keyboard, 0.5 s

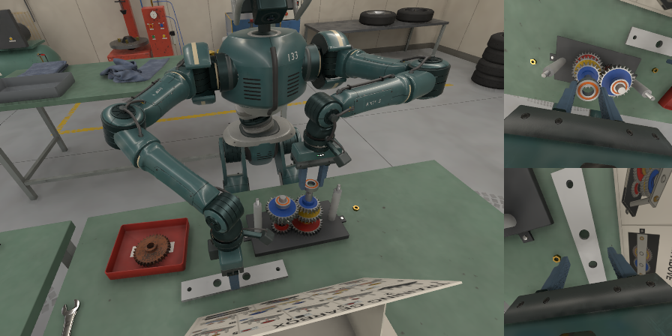R -68 586 340, 0 100 1, 19 1 -98, 70. L 140 461 508, -1 100 0, -98 -1 -21, 40. Base. Camera 1443, -2 62 78, 100 3 0

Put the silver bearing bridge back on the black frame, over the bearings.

R> f5 s1 q1 L> a1 f4 x9
